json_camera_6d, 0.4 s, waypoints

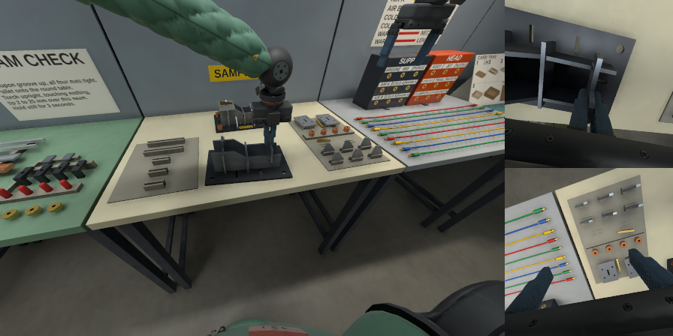R 433 -312 492, 0 74 67, -99 11 -11, 110. L 54 -89 548, 0 75 67, 99 -8 8, 6. Camera 389, 0 -74 -67
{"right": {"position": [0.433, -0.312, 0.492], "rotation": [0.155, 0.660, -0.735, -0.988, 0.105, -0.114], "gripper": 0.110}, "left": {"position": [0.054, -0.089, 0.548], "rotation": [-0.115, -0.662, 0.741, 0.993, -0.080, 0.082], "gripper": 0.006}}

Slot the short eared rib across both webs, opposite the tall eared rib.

{"right": {"position": [0.432, -0.312, 0.491], "rotation": [0.155, 0.661, -0.734, -0.988, 0.106, -0.113], "gripper": 0.110}, "left": {"position": [0.054, -0.067, 0.567], "rotation": [-0.115, -0.662, 0.741, 0.993, -0.080, 0.083], "gripper": 0.000}}
